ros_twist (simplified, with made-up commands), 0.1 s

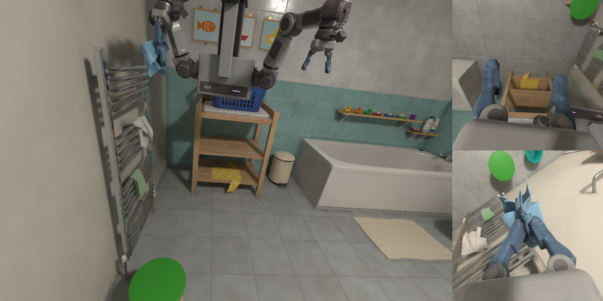R 420 -205 1342, 38 -2 -93, 93 -4 38, 2. L 353 369 1323, 0 0 -100, 0 -100 0, 72. Base. Camera 1164 125 1303, -91 -6 -41, -11 99 12

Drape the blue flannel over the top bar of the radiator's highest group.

right_twist: {linear: {x: 0.000, y: 0.000, z: 0.000}, angular: {x: 0.00, y: 0.00, z: 0.00}}
right_gripper: {position: 0.000}
left_twist: {linear: {x: 0.000, y: 0.000, z: 0.000}, angular: {x: 0.00, y: 0.00, z: 0.00}}
left_gripper: {position: 0.072}
cmd_vel: {linear: {x: -0.010, y: -0.001}, angular: {z: -0.05}}
